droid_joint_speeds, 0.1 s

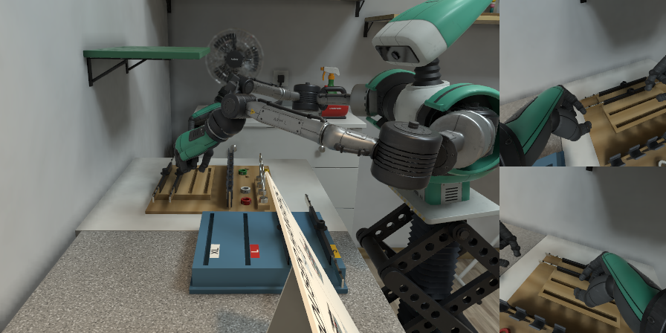R joints 92 40 -72 90 70 -60 61, 637 -64 122, 2 46 -89, 100 -1 1, 7, tips 15 30 125, 15 63 125, 6 43 74, -10 40 66, -22 39 59. L joints 99 48 -82 89 83 -53 52, 640 121 121, 0 -48 -88, -100 1 -1, 8, tips 15 -31 124, 15 -63 126, 7 -44 74, -10 -40 66, -22 -39 59. Torso joints 220. Base. Camera 552 1062 421, -4 -95 -30, -100 4 2

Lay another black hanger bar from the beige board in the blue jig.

[-0.16, 0.09, 0.13, -0.50, 0.30, 0.17, -0.71, 0.93, 0.000, 0.000, 0.000, 0.000, 0.000, 0.000, 0.000, 0.000, 0.000, 0.000, 0.000, 0.000, 0.000, 0.000, 0.000, -0.09, -0.69, -0.02, -0.65, -0.18, 0.10, 0.05, 0.92, 0.000, 0.000, 0.000, 0.000, 0.000, 0.000, 0.000, 0.000, 0.000, 0.000, 0.000, 0.000, 0.000, 0.000, 0.000, 0.000, 0.000, 0.000, 0.00]
